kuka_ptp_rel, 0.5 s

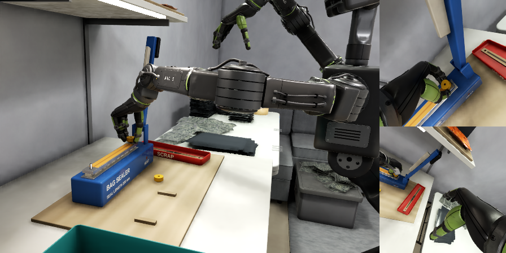R joints 138 5 -84 81 -82 98 -103, 423 69 405, 0 0 -100, 100 0 0, 96, tips 15 -12 123, 21 106 124, 4 106 125, -13 107 122, -28 104 102. L joints 103 60 -103 85 81 -53 28, 619 360 115, 1 -3 -100, -100 3 -1, 23, tips 16 -26 125, 24 -67 126, 7 -62 125, -10 -43 56, -22 -42 51. Torso joints 324. Base. Camera 39 1050 385, 46 -85 -25, -87 -48 4

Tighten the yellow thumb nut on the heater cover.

R: PTP_REL {A1 -0.02, A2 0.09, A3 0.00, A4 0.06, A5 0.00, A6 -0.02, A7 -0.01}
L: PTP_REL {A1 -0.03, A2 -0.16, A3 -0.01, A4 -0.07, A5 -0.06, A6 0.00, A7 0.11}
L: GRIP(41.0)
L: SET_thumb({thumb_x -1.1, thumb_y 5.2, thumb_z 0.1})
L: SET_index({index_x 0.2, index_y -7.2, index_z 0.0})
L: SET_middle({middle_x 0.0, middle_y -10.8, middle_z 0.1})
L: SET_ring({ring_x 0.4, ring_y 2.1, ring_z 7.1})
L: SET_little({little_x 0.5, little_y 2.3, little_z 6.8})
